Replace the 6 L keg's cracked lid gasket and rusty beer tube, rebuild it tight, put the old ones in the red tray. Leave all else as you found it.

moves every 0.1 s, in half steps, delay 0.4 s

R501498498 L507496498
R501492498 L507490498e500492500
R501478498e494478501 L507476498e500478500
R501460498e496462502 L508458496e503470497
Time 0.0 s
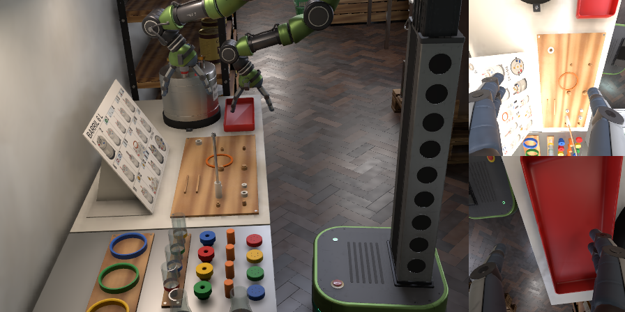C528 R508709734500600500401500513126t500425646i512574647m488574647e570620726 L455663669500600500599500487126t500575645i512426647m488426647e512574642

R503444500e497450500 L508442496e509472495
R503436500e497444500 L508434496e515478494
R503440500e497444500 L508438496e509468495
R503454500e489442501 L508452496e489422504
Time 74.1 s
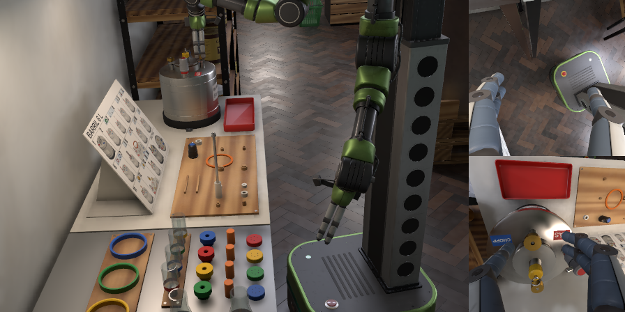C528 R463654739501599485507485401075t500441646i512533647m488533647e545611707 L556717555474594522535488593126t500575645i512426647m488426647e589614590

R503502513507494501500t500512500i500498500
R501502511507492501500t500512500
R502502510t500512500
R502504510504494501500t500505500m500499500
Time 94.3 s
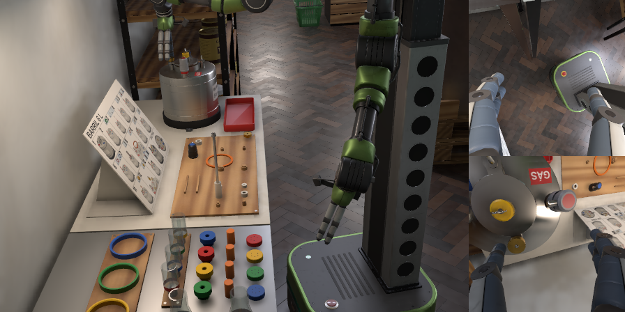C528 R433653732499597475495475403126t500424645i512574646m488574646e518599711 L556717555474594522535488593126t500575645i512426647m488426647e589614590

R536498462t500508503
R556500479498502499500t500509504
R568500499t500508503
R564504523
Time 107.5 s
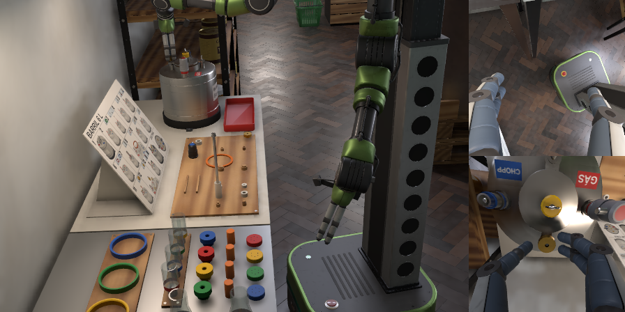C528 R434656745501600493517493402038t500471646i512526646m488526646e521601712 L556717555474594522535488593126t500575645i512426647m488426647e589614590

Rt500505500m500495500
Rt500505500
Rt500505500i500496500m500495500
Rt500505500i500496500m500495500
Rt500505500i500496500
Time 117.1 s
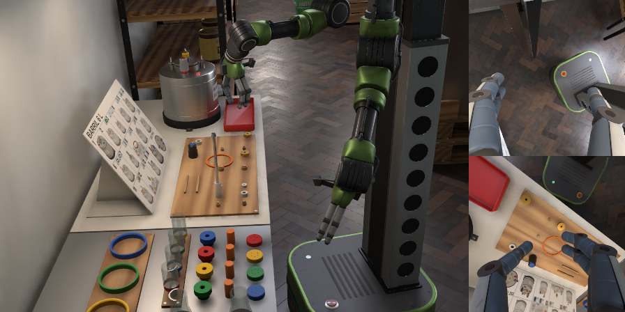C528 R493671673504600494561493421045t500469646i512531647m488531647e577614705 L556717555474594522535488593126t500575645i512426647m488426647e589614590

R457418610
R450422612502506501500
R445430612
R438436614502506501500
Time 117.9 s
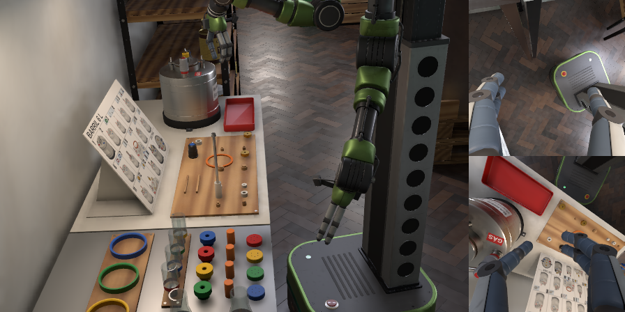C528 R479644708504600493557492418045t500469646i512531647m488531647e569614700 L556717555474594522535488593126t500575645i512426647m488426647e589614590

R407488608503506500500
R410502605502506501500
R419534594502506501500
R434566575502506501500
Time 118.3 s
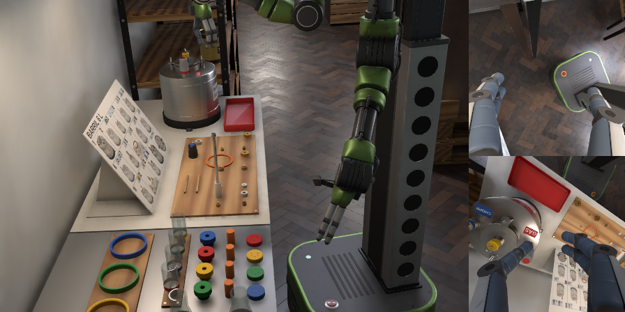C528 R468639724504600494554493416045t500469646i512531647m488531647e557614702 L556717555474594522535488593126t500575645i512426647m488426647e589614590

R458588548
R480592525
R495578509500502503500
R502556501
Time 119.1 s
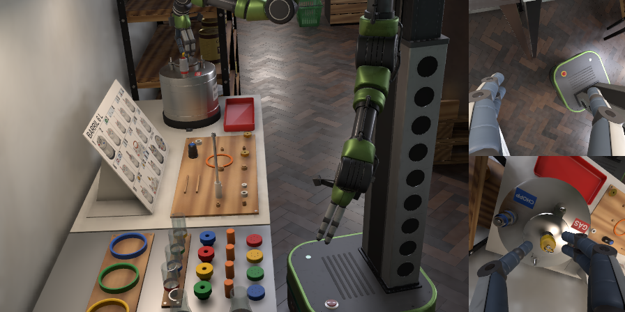C528 R449656745504600494550493414045t500469646i512531647m488531647e538609709 L556717555474594522535488593126t500575645i512426647m488426647e589614590

hold
hold
hold
hold
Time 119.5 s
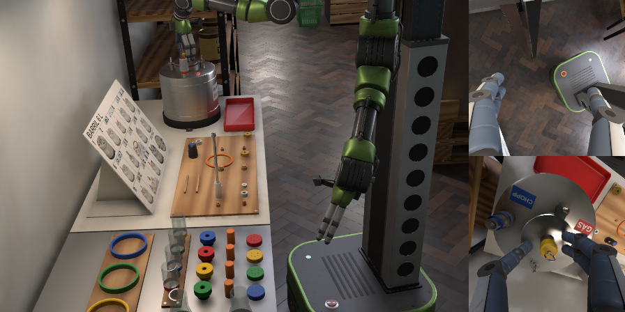C528 R448658745503600494550493414045t500469646i512531647m488531647e538609709 L556717555474594522535488593126t500575645i512426647m488426647e589614590

Rt500505500i500495500m500496500
Rt500506500i500494500m500495500
Rt500506500m500495500
Rt500506500i500494500m500495500
Rt500506500i500494500m500495500
Rt500506500i500494500m500495500
Rt500506500i500494500m500495500
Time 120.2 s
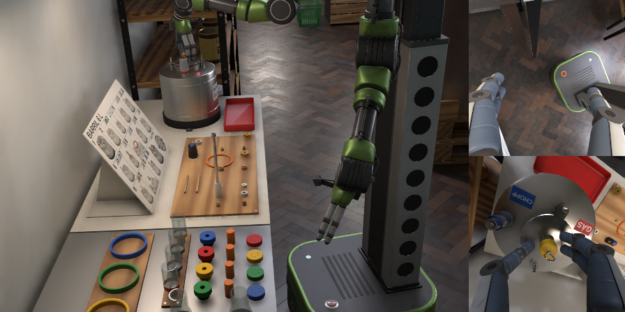C528 R448658745503600494550493414035t500474646i512526647m488527647e538609709 L556717555474594522535488593126t500575645i512426647m488426647e589614590

Rt500506500i500494500m500495500
Rt500501500i500494500m500495500
Ri500494499m500495500
Rt500503499i500498499m500499500
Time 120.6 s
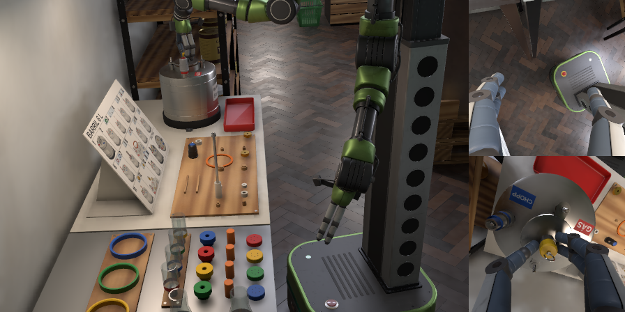C528 R448658745503600494550493414023t500481646i512520647m488521647e538609709 L556717555474594522535488593126t500575645i512426647m488426647e589614590

Rt500510497i500495498m500496499
Rt500516494i500491497m500492497
Rt500519492i500488495m500488495
Rt500517492i500487495
Rm500488495
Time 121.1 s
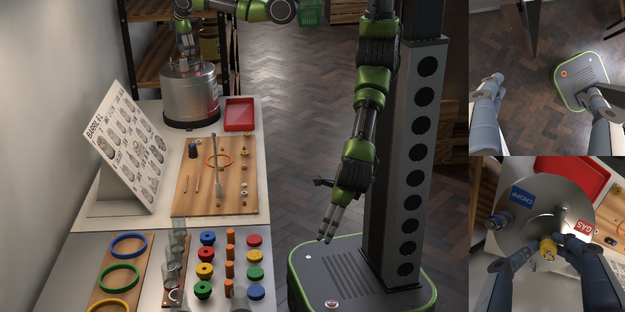C528 R448658745503600494550493414018t500481646i512516647m488518647e538609709 L556717555474594522535488593126t500575645i512426647m488426647e589614590

Rt500516493i500487495
hold
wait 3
R504496498
hold
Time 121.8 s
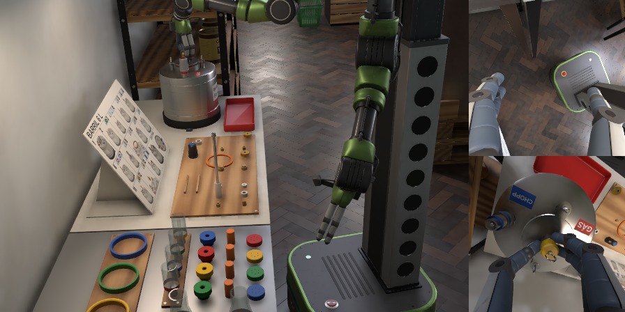C528 R448658745503600494550493413015t500485645i512515647m488517646e538609709 L556717555474594522535488593126t500575645i512426647m488426647e589614590

hold
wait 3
R503492497
R503488497
R503482497
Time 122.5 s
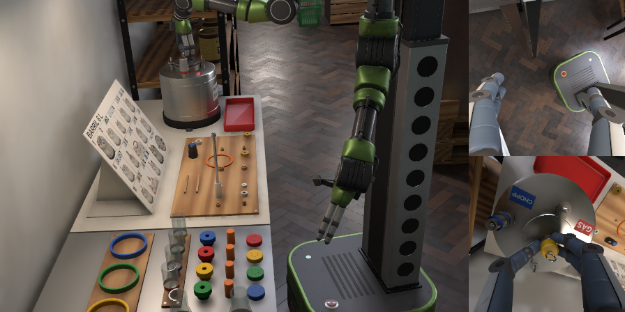C528 R449658745503600494550493413015t500485645i512515647m488517646e538609709 L556717556474594522535488593126t500575645i512426647m488426647e589614590

R503476497
R503470497
R504466498
R504464498
R504466498
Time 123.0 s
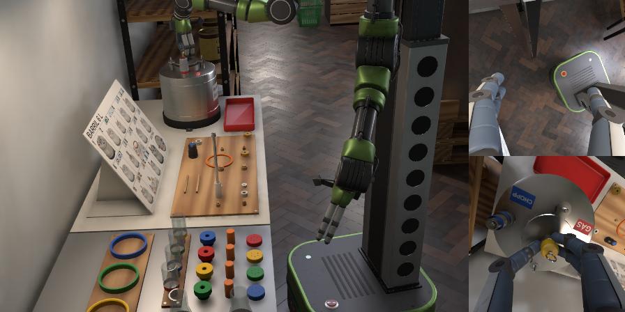C528 R449656745503600494550493413015t500484645i512515647m488517646e538609709 L556717556474594522535488593126t500575645i512426647m488426647e589614590

R504474498
hold
hold
R502494501
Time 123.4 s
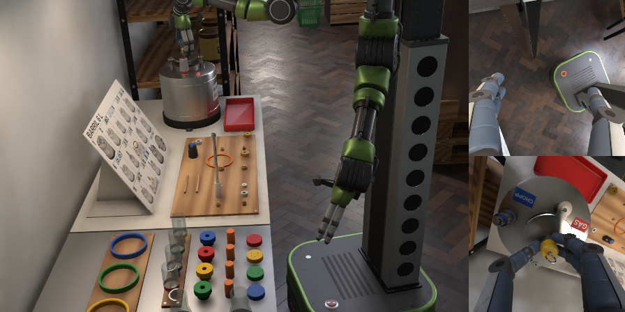C528 R448652745503600494550493413015t500484645i512515646m488517646e538609709 L556717556474594522535488593126t500575645i512426647m488426647e589614590

hold
hold
hold
R503478500
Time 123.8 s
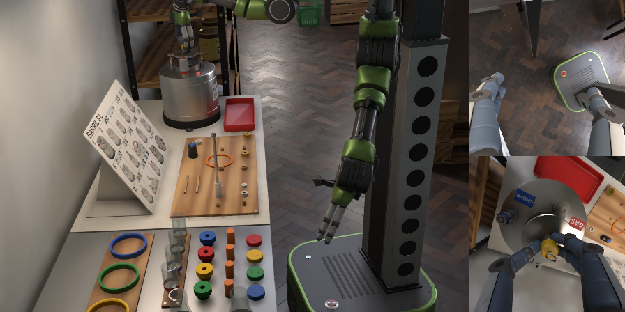C528 R449650744503600494550493414014t500485645i512515646m488517646e537609709 L556717555474594522535488593126t500575645i512426647m488426647e589614590

R505458497500502500500
R515438484500504500500
R531430468500506500500
R555442442500508500500
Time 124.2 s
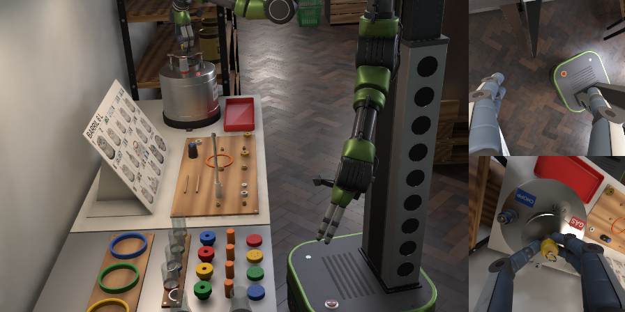C528 R449649744503600494550493414014t500485645i512515646m488517646e537609709 L556717555474594522535488593126t500575645i512426647m488426647e589614590

R574462418500512500500
R588484401498512499500
R592498397498514499500
R592512397498512499500
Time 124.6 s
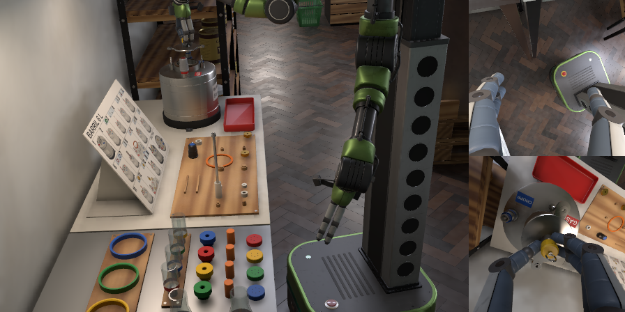C528 R451641742503600494548493412014t500485645i512515646m488517646e539609708 L556717556474594522535488593126t500575645i512426647m488426647e589614590

R587524396498514499500t500515494i500487495m500487495
R580542395498514499500
R570556397500514500500
R558574403500514500500
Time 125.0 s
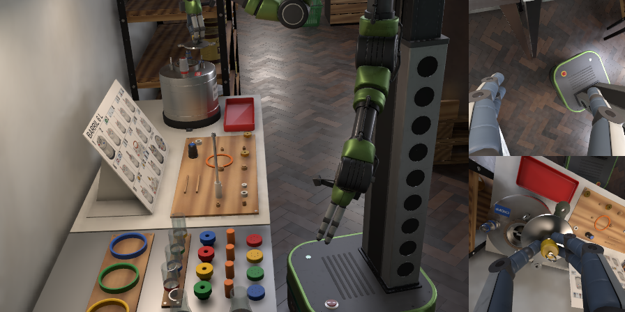C528 R464638726502600494542493409014t500485645i512515646m488517646e552613702 L556717555474594522535488593126t500575645i512426647m488426647e589614590

R546588411500514500500
R533602418498514499500
R522610425498512499500
R511618432498512499500
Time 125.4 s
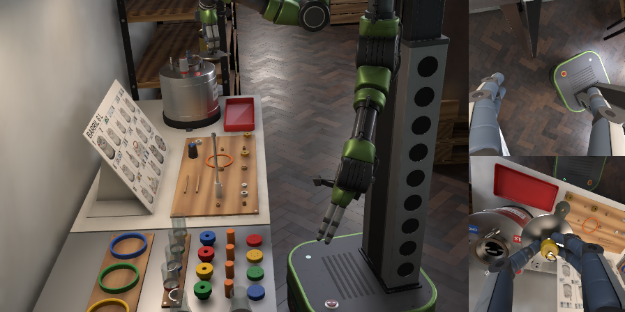C528 R476644711502600494535493407014t500485645i512515646m488517646e563614700 L556717555474594522535488593126t500575645i512426647m488426647e589614590

R506620438498510499500
R503624446499510502500
R502624450499510502500
R503628458499510502500
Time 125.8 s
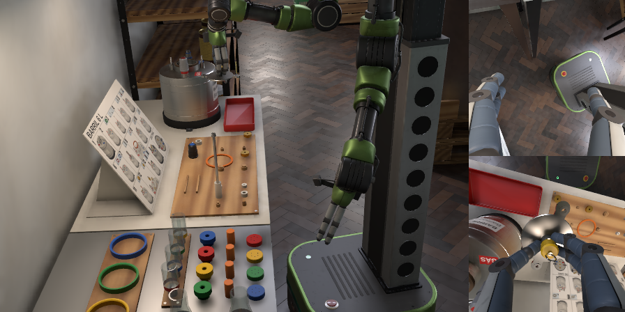C528 R482660697502600494528494404014t500485645i512515646m488517646e570614701 L556717555474594522535488593126t500575645i512426647m488426647e589614590

R502628466
R502622476500506500500
R503610484500504500500
R503590493499504502500
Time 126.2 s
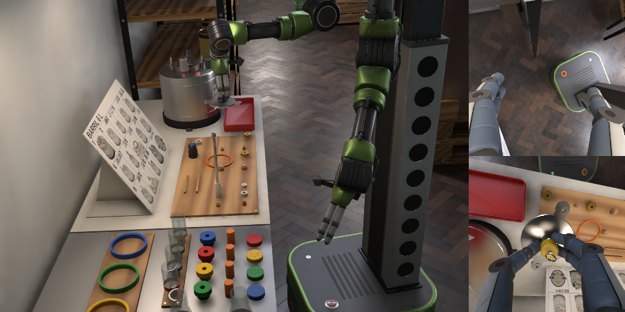C528 R482683687502600494522494403014t500485645i512515646m488517646e566614699 L556717555474594522535488593126t500575645i512426647m488426647e589614590

R503572497
R503548500
R502528501
R502512501
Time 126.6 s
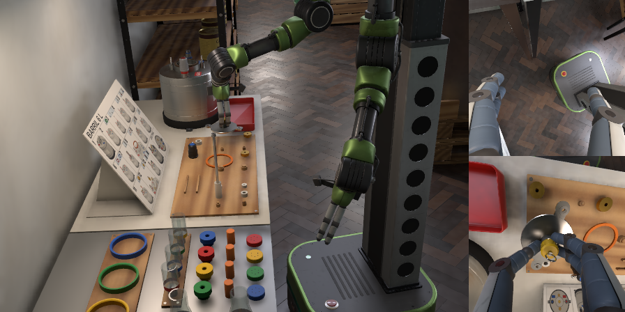C528 R482703682502600494518494402014t500485645i512515646m488517646e559614697 L556717555474594522535488593126t500575645i512426647m488426647e589614590

hold
hold
hold
hold
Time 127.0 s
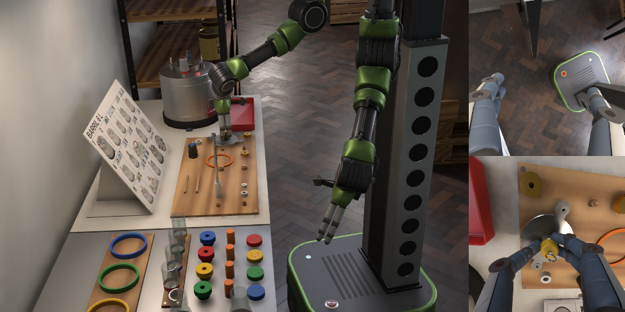C528 R482711682501600493517493402014t500485645i512515646m488517646e556614696 L556717555474594522535488593126t500575645i512426647m488426647e589614590

hold
R502498501
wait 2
R500498503
Rt500507498i500493498m500493498
Rt500499500i500499500m500499500
R502496501t500499500i500502500m500502500
Rt500498500i500503500m500503500
Rt500497500i500504500m500504500
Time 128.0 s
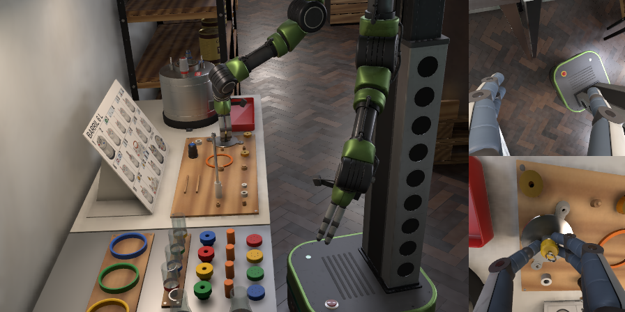C528 R482712682501600493518493402015t500484645i512515647m488517646e556614696 L556717555474594522535488593126t500575645i512426647m488426647e589614590

Rt500492500i500509500m500508500
Rt500487500i500513500m500512500
Rm500509500
Ri500506500m500505500
hold
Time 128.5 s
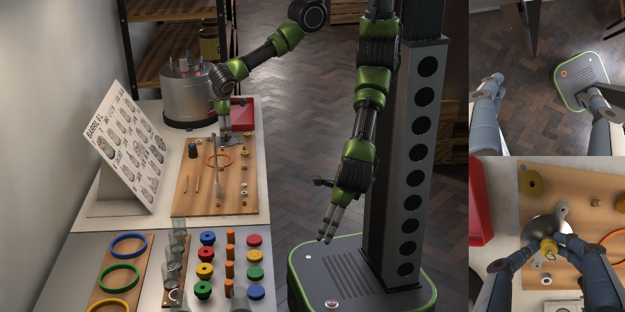C528 R482712682501600493518493402025t500479646i512520647m488522646e556614696 L556717555474594522535488593126t500575645i512426647m488426647e589614590

R502488501
R502456501
R498428499498496499500
R493414497493486497500
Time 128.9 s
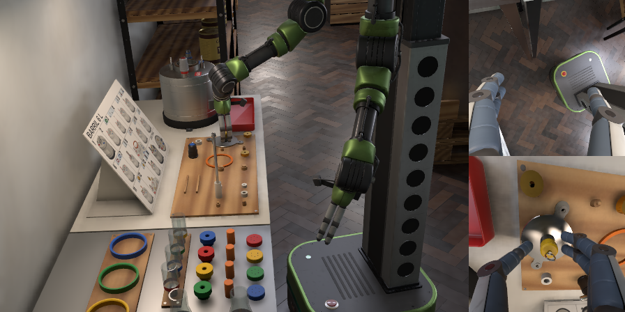C528 R482712682501600493518493402044t500469646i512530647m488530647e556614696 L556717555474594522535488593126t500575645i512426647m488426647e589614590

R485422493487476494500
R481450492482466493500
R476474488481460492500
R473492489479456491500
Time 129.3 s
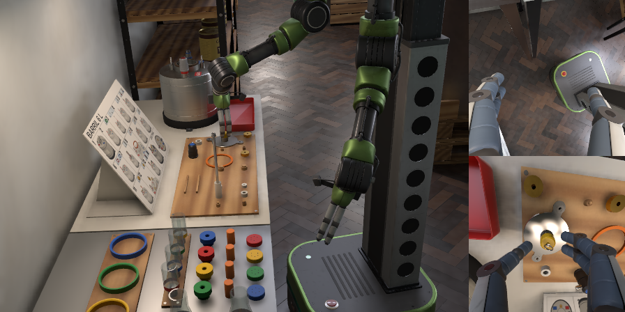C528 R482705682501600493518493402045t500468646i512530647m488530647e559614697 L556717555474594522535488593126t500575645i512426647m488426647e589614590

R474510487481458492500
R481540492484466495500
R488562493488478498500
R494570498493488499500
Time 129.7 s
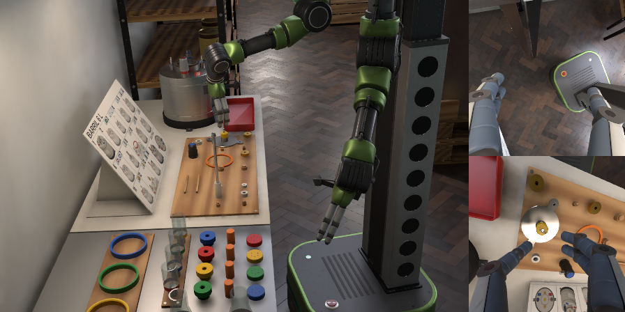C528 R478696680509598483539481410045t500468646i512530647m488530647e559614698 L556717555474594522535488593126t500575645i512426647m488426647e589614590

R498560499
R500542500
R502524501
R502512501
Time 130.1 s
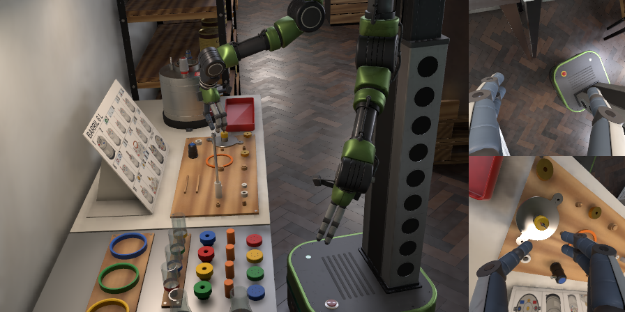C528 R475704678515596477551473419045t500468646i512530647m488530647e554613697 L556717555474594522535488593126t500575645i512426647m488426647e589614590

hold
hold
hold
hold
